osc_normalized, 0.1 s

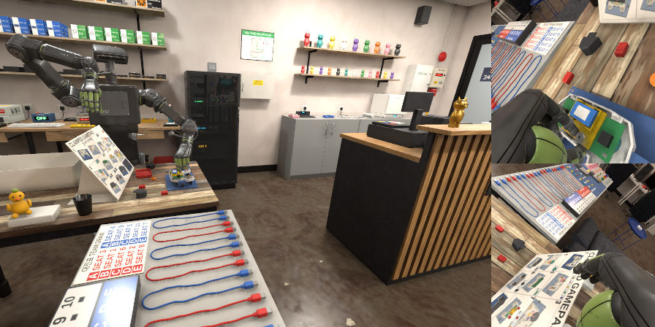R 424 -44 1107, 0 0 -100, 100 0 0, 96, tips 15 -12 123, 21 106 124, 4 106 125, -13 107 122, -28 104 102. L 566 315 805, -1 2 -100, -83 55 2, 3, tips 14 -34 124, 16 -62 125, 6 -43 72, -9 -40 64, -21 -39 58. Base. Camera 1747 138 1244, -86 40 -32, 41 91 4

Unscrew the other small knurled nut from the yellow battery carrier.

[0.000, 0.000, 0.000, 0.000, 0.000, 0.000, -1.00, 0.000, 0.000, 0.000, 0.000, 0.000, 0.000, 0.000, 0.000, 0.000, 0.000, 0.000, 0.000, 0.000, 0.000, 0.000, 0.002, 0.002, 0.002, 0.001, 0.006, -0.022, 0.99, 0.001, -0.030, -0.011, 0.004, 0.031, -0.011, -0.003, 0.007, 0.002, 0.006, 0.007, -0.005, 0.006, 0.004, -0.006, 0.000, 0.000, 0.000]
